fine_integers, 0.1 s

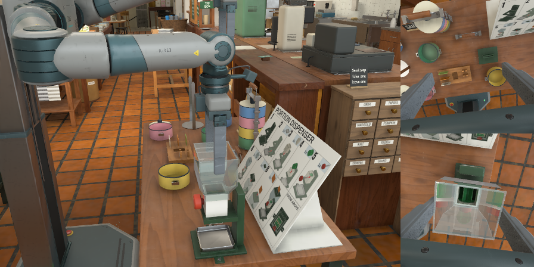R 543 -588 255, 0 0 -100, 1 -100 0, 109. L 663 -103 458, 0 0 -100, 0 -100 0, 128. Base. Camera 418 -1348 624, 11 92 -37, 99 -12 -2
54293,-58803,25515,-31367,-147,37,10931,66313,-10321,45821,-31394,-25,47,12800,0,0,0

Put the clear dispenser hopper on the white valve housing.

54234,-58816,25561,-31369,-146,28,12431,66284,-10335,45829,-31392,-22,33,12800,1,-7,0
